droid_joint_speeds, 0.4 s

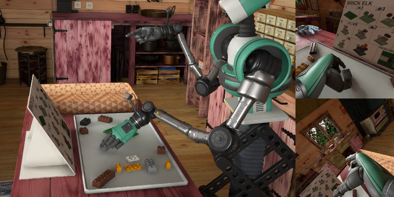R joints 14 27 44 128 65 -78 65, 466 -381 395, 62 75 -24, 77 -64 -3, 72, tips 15 -12 123, 15 106 124, 6 43 75, -10 40 66, -22 39 60. L joints 30 15 -44 93 -20 -73 117, 595 72 37, 54 -35 -76, -55 -84 0, 28, tips 15 -17 124, 15 -76 125, 6 -44 74, -10 -40 66, -21 -39 59. Torso joints 246. Base. Camera 556 1507 711, -8 -95 -32, -100 7 4

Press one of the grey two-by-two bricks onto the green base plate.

[0.00, 0.00, 0.00, 0.00, 0.00, 0.00, 0.00, 0.26, 0.000, 0.000, 0.000, 0.000, 0.000, 0.000, 0.000, 0.000, 0.000, 0.000, 0.000, 0.000, 0.000, 0.000, 0.000, 0.00, -0.02, -0.01, -0.07, -0.02, 0.05, 0.02, 0.82, 0.000, -0.011, 0.000, 0.000, 0.014, 0.000, 0.000, 0.000, 0.000, 0.000, 0.000, 0.000, 0.000, 0.000, 0.000, 0.000, 0.000, 0.000, 0.000]
